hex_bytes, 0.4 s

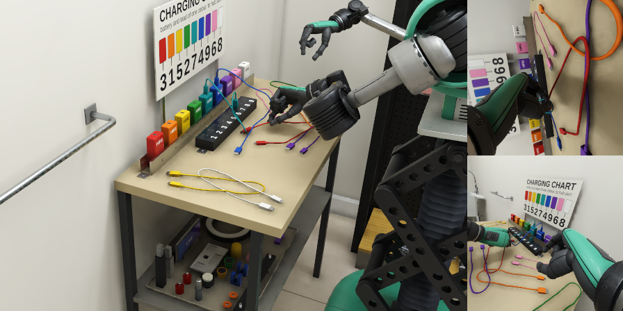R 261 582 1674, -31 78 -54, -90 -42 -9, 14, tips 15 27 124, 15 67 126, 6 44 74, -10 40 66, -22 39 60. L 138 709 1446, -70 65 -30, 39 1 -92, 0, tips 16 -39 123, 16 -55 124, 7 -45 63, -10 -42 57, -22 -41 52. Base. Camera 744, 2 50 87, 100 -4 0

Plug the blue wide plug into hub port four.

800800800800800800DAE80080080080080080080080080080080080080080080084584C6497B57F47D0FFF800800800800800800800800800800800800800800800800800800
